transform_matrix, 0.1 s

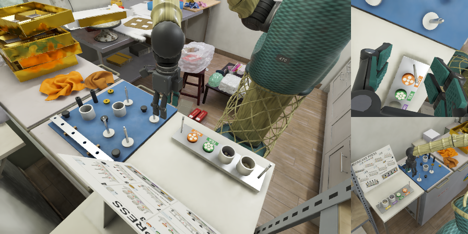R 762 -211 160, -1 0 -100, -98 -18 1, 66. Camera 1092 81 567, -56 -42 -72, -65 76 7
matrix: 0.180 -0.984 -0.011 0.762 -0.984 -0.180 0.002 -0.211 -0.004 0.010 -1.000 0.160; gripper: 0.066

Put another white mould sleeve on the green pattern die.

matrix: 0.198 -0.980 -0.004 0.775 -0.980 -0.198 -0.003 -0.265 0.002 0.004 -1.000 0.157
